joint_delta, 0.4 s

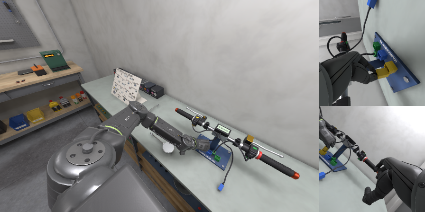R joints 5 75 -62 135 -57 -50 110, 390 -212 159, 62 17 -77, 74 19 64, 31, tips 12 9 91, 13 69 91, 5 36 62, -8 34 55, -18 32 50. L joints 63 40 -107 95 -22 -30 37, 570 106 75, 79 16 -59, -20 98 0, 0, tips 10 -30 105, 16 -45 106, 6 -36 61, -9 -34 55, -18 -33 49. Torso joints 870. Base. Head 43 40. Camera 113 57 691, 56 53 -64, 69 -73 0

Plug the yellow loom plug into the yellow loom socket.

R500501500501501500499499t500500500i500500500m500500500l500500500 L502500498500504501498500t504483494i501519492m500500496r500500497l501500497 B500500500
